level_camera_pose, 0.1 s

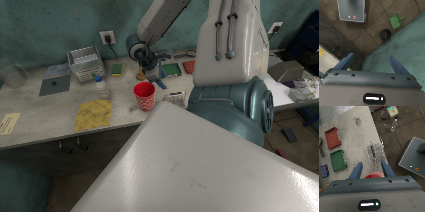R 21 468 481, 45 88 15, -1 17 -99, 56. L -538 272 -178, 0 100 0, -54 0 -84, 110. Camera 678, 0 81 59, 100 0 0
R505617370545588515499517401056 L365568206500600500446500416110

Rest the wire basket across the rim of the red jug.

R511627369554582522514517402056
